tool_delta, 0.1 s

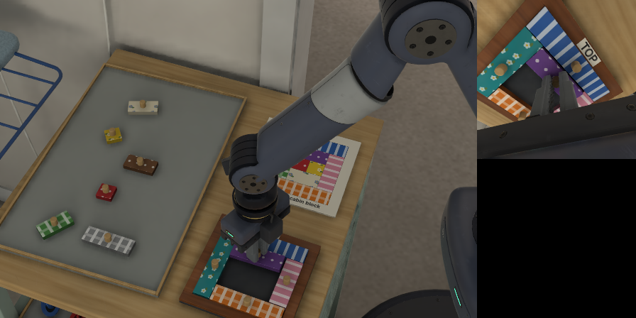R 42 1024 661, 5 100 -1, 71 -3 70, 11. Base. Camera 1060, 1 77 64, 100 -1 0

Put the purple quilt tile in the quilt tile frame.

R501502504502505500490 B500500500
